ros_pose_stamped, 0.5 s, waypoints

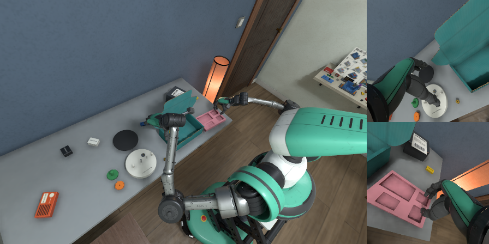R 511 -188 73, -1 0 -100, 100 -4 -1, 34, tips 15 22 124, 23 72 126, 6 72 125, -10 40 66, -22 39 60. L 516 300 219, 0 0 -100, -100 0 0, 96, tips 15 12 123, 21 -106 124, 4 -106 125, -13 -107 122, -28 -104 102. Base. Camera 132 600 904, 40 -49 -78, -63 -77 15
right_pose: {position: {x: 0.5106, y: -0.1877, z: 0.0728}, orientation: {x: -0.721, y: -0.693, z: 0.002, w: 0.002}}
right_gripper: {position: 0.0342}
right_thumb: {thumb_x: 0.0150, thumb_y: 0.0224, thumb_z: 0.1244}
right_index: {index_x: 0.0234, index_y: 0.0716, index_z: 0.1257}
right_middle: {middle_x: 0.0060, middle_y: 0.0715, middle_z: 0.1254}
right_ring: {ring_x: -0.0102, ring_y: 0.0403, ring_z: 0.0662}
right_little: {little_x: -0.0217, little_y: 0.0391, little_z: 0.0601}
left_pose: {position: {x: 0.5158, y: 0.2996, z: 0.2193}, orientation: {x: 0.707, y: -0.707, z: 0.000, w: 0.000}}
left_gripper: {position: 0.0960}
left_thumb: {thumb_x: 0.0150, thumb_y: 0.0120, thumb_z: 0.1231}
left_index: {index_x: 0.0211, index_y: -0.1057, index_z: 0.1242}
left_middle: {middle_x: 0.0039, middle_y: -0.1062, middle_z: 0.1253}
left_ring: {ring_x: -0.0126, ring_y: -0.1069, ring_z: 0.1215}
left_little: {little_x: -0.0282, little_y: -0.1044, little_z: 0.1022}
base: {forward: 0.0000, left: 0.0000, turn_left: 0.000}

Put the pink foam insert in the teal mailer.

right_pose: {position: {x: 0.5107, y: -0.1884, z: 0.0716}, orientation: {x: -0.721, y: -0.692, z: 0.002, w: 0.001}}
right_gripper: {position: 0.0306}
right_thumb: {thumb_x: 0.0151, thumb_y: 0.0237, thumb_z: 0.1240}
right_index: {index_x: 0.0234, index_y: 0.0696, index_z: 0.1252}
right_middle: {middle_x: 0.0060, middle_y: 0.0701, middle_z: 0.1249}
right_ring: {ring_x: -0.0102, ring_y: 0.0404, ring_z: 0.0660}
right_little: {little_x: -0.0207, little_y: 0.0391, little_z: 0.0591}
left_pose: {position: {x: 0.5157, y: 0.2999, z: 0.2192}, orientation: {x: 0.707, y: -0.707, z: 0.000, w: 0.000}}
